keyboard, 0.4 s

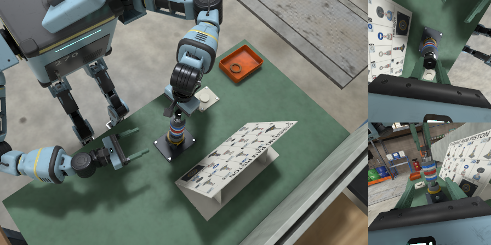R -72 1013 416, 89 0 46, 46 1 -89, 76. L 59 919 484, -1 100 -1, -73 0 69, 29. Camera 1989, 7 90 44, 100 -8 0

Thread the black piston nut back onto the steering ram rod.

L> a2 f5 x29
